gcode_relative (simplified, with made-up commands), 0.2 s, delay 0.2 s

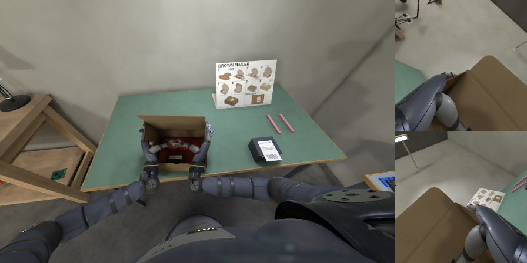R 482 -78 1026, 92 32 25, 26 -93 25, 96, tips 15 -23 117, 21 117 117, 5 117 119, -12 117 116, -28 115 94. L 519 62 1019, 62 -73 29, -67 -69 -29, 96, tips 15 23 117, 21 -118 117, 4 -118 119, -12 -117 116, -28 -114 95. Base. Head -13 51. Camera 125 -18 1478, 61 -14 -78, -23 -97 0

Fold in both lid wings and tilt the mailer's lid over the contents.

T1 G91 G1 X-0.9 Y0.2 Z-0.4 A-0.6 B0.2 C0.4 S96.0
T1 M100 (index) 0.2 -1.2 0.1
T1 M100 (ring) -0.1 1.0 -1.0
T2 G91 G1 X-0.8 Y0.0 Z-0.5 A0.5 B-0.1 C-0.4 S96.0
T2 M100 (index) 0.0 1.4 -0.4
